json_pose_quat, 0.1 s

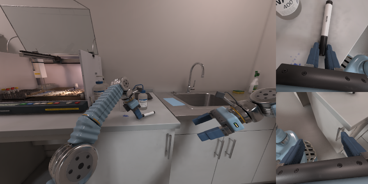R 385 -290 959, 33 71 -62, 91 -41 1, 94. L 569 -49 928, 21 -42 -88, -90 -43 0, 19. Camera 66 -8 1203, 97 -7 -25, -7 -100 0
{"right": {"position": [0.385, -0.290, 0.959], "rotation": [0.230, -0.755, -0.491, -0.369], "gripper": 0.094}, "left": {"position": [0.569, -0.049, 0.928], "rotation": [0.127, 0.822, -0.516, 0.205], "gripper": 0.019}}

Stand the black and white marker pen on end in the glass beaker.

{"right": {"rotation": [0.230, -0.755, -0.491, -0.370]}, "left": {"rotation": [0.128, 0.822, -0.516, 0.206], "gripper": 0.000}}
